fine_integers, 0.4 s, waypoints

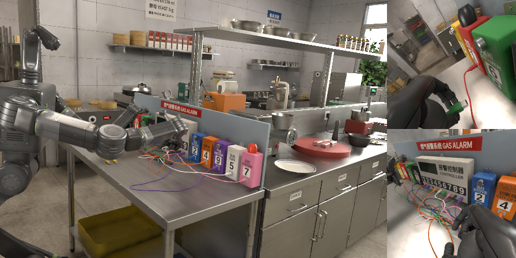R 576 18 134, -48 47 -74, 71 71 0, 14, tips 17 27 106, 17 67 108, 6 43 74, -10 40 66, -22 39 59. L 443 570 67, 7 20 -98, 40 -90 -16, 11, tips 14 -34 124, 23 -60 125, 6 -60 124, -10 -43 55, -22 -42 50. Base. Camera 356 -1331 526, 25 94 -21, 97 -25 6
57599,1784,13358,-9351,-22530,-3536,1353,1747,2656,10607,1745,6700,10796,618,4318,7396,-1025,4031,6610,-2158,3872,5928,44322,57050,6737,-28915,-5991,-1692,1062,1386,-3419,12436,2306,-5985,12488,605,-5976,12395,-1020,-4285,5531,-2212,-4236,5044,0,0,0

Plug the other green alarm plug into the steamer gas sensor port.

57596,1782,13342,-9346,-22533,-3538,1343,1739,2640,10607,1745,6702,10790,617,4319,7407,-1032,3985,6538,-2124,3876,5936,44129,57552,6503,-28868,-6058,-1780,0,1787,-6119,11336,2206,-4786,12088,575,-4965,11942,-1056,-4230,5597,-2171,-4238,5029,-4,-19,0
